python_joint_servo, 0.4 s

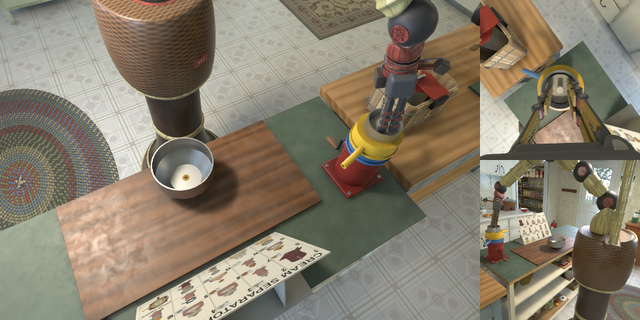R joints -2 48 6 74 12 40 138, 812 66 282, 19 14 -97, 57 -82 0, 32. Torso joints 465. Base. Camera 847 -585 907, -32 42 -85, 76 64 3
arm.servo_j([-0.035, 0.837, 0.110, 1.299, 0.211, 0.700, 2.417])
arm.gripper.move(0.032)
torso.move(0.465)
base.move(0.000, 0.000, 0.000)

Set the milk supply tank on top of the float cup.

arm.servo_j([-0.016, 0.756, 0.118, 1.364, 0.204, 0.696, 2.433])
